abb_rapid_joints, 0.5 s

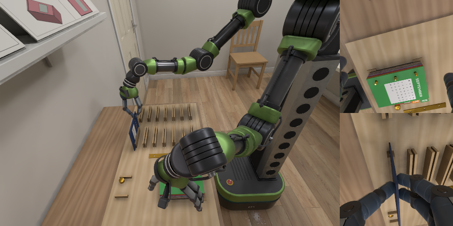R joints -24 48 55 1 -65 -149, 721 121 926, -11 33 -94, -99 -2 10, 0, tips 0 -9 146, 12 8 147, -12 8 147. L joints 44 31 95 37 -103 132, 526 558 963, 0 -2 -100, 94 -35 0, 126, tips 0 75 145, 12 -74 147, -12 -74 147. Torso joints 583. Base. Camera 505 800 1452, 4 -79 -62, -100 0 -7
T_ROB_R: MoveAbsJ [-24.2,48.5,54.6,0.9,-64.7,-149.4], vmax, fine, tool0;
T_ROB_R: g_MoveTo 0.1;
T_ROB_R: Set_thumb [0.0,-8.9,146.1];
T_ROB_R: Set_index [11.5,8.5,146.9];
T_ROB_R: Set_middle [-11.5,8.0,147.5];
T_ROB_L: MoveAbsJ [44.0,30.6,94.8,37.2,-102.8,131.9], vmax, fine, tool0;
T_ROB_L: g_MoveTo 126.1;
T_ROB_L: Set_thumb [0.0,75.2,145.4];
T_ROB_L: Set_index [11.5,-74.1,146.5];
T_ROB_L: Set_middle [-11.5,-74.1,146.5];
Set_torso [582.8];
Set_base [0.0,0.0,0.0];

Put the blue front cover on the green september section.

T_ROB_R: MoveAbsJ [-23.9,50.4,60.5,2.0,-73.6,-146.5], vmax, fine, tool0;
T_ROB_R: g_MoveTo 0.0;
T_ROB_R: Set_thumb [0.0,12.4,133.7];
T_ROB_R: Set_index [11.5,-6.8,138.5];
T_ROB_R: Set_middle [-11.5,-9.2,138.6];
Set_base [0.0,-0.1,0.0];
